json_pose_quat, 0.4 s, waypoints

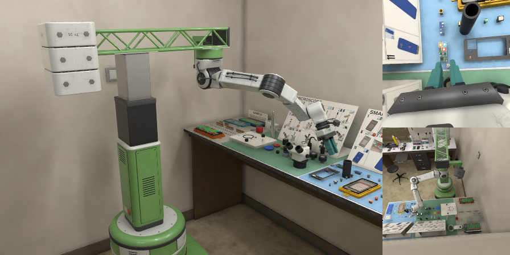R 752 -469 77, 8 -47 -88, -99 -13 -2, 21. Base. Camera -644 -1448 671, 49 83 -28, 86 -51 -3
{"arm": {"position": [0.752, -0.469, 0.077], "rotation": [0.152, 0.728, -0.640, 0.191], "gripper": 0.021}, "base": [0.000, 0.000, 0.000]}

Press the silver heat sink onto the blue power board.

{"arm": {"position": [0.751, -0.467, 0.075], "rotation": [0.177, 0.419, -0.882, 0.123]}, "base": [0.000, 0.000, -0.001]}
